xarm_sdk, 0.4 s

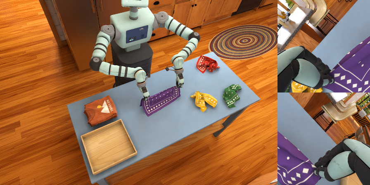R 571 -146 981, 0 0 -100, 100 -1 0, 0, tips 13 30 105, 18 40 105, 3 37 105. L 570 129 982, 0 0 -100, -100 0 0, 0, tips 13 -28 105, 18 -40 105, 7 -41 106. Base. Camera 1184 -519 2098, -50 26 -82, 42 91 3
right.set_servo_cartesian([570.8, -146.1, 981.1, -179.9, 0.2, 89.4])
right.set_gripper_position(0)
right.move_thumb(13.1, 29.8, 104.7)
right.move_index(18.5, 39.9, 104.8)
right.move_middle(3.0, 36.7, 104.8)
left.set_servo_cartesian([570.1, 129.3, 981.6, 180.0, -0.1, -90.1])
left.set_gripper_position(0)
left.move_thumb(12.9, -28.2, 105.1)
left.move_index(18.1, -39.9, 104.8)
left.move_middle(6.8, -40.6, 106.1)
base.move(0.0, 0.0, 0.0)

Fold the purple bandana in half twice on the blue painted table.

right.set_servo_cartesian([571.6, -146.2, 1001.9, -179.6, 0.0, 89.8])
right.move_thumb(15.4, 52.3, 95.5)
right.move_index(15.4, 25.5, 97.5)
right.move_middle(4.6, 30.8, 100.9)
left.set_servo_cartesian([569.2, 128.9, 1002.4, 179.9, -0.1, -90.0])
left.move_thumb(15.4, -53.8, 94.2)
left.move_index(16.2, -26.6, 98.0)
left.move_middle(4.0, -31.7, 101.3)
base.move(0.0, -0.1, 0.0)
